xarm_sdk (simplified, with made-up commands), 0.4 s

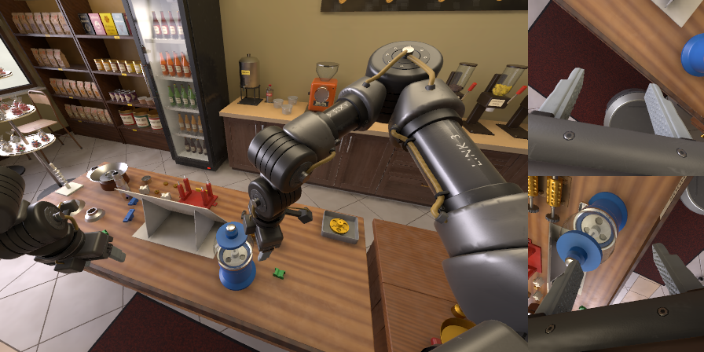R 440 -117 367, 24 9 -97, -97 6 -24, 80. L 525 258 343, 31 -5 -95, -18 -98 0, 70. Base. Camera 132 -29 816, 75 -25 -61, -32 -95 0
right.set_servo_cartesian([440.0, -116.7, 366.7, -166.1, 5.8, -91.9])
right.set_gripper_position(614)
left.set_servo_cartesian([524.7, 258.1, 342.8, -179.7, -18.1, -10.3])
left.set_gripper_position(542)
base.move(0.0, 0.0, 0.0)

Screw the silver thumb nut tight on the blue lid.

right.set_servo_cartesian([437.1, -117.9, 367.3, -165.9, 5.8, -90.9])
left.set_servo_cartesian([524.8, 258.8, 342.2, -179.8, -18.1, -10.3])
